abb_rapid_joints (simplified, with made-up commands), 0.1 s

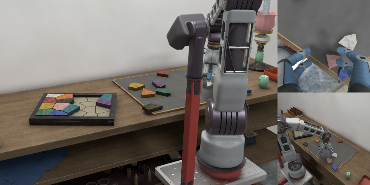R joints 28 -11 132 0 58 20, 590 -141 69, 2 -1 -100, 68 -74 2, 67, tips 19 -41 144, 18 42 143, -18 42 143, -18 -41 143. Torso joints 176. Camera -587 785 620, 83 -41 -38, -44 -90 1
MoveAbsJ [27.6,-11.1,132.1,0.2,57.7,19.6], v10, fine, tool0;
g_MoveTo 67.3;
Set_thumb [18.7,-41.5,143.5];
Set_index [18.4,41.8,143.4];
Set_middle [-18.4,41.8,143.4];
Set_ring [-18.4,-41.1,143.0];
Set_torso [175.5];

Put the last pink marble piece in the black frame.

MoveAbsJ [34.9,-8.1,130.7,0.0,56.4,11.6], v300, fine, tool0;
g_MoveTo 67.2;
Set_thumb [18.7,-41.5,143.2];
Set_index [18.4,41.7,143.5];
Set_middle [-18.4,41.7,143.5];
Set_ring [-18.4,-41.0,143.1];
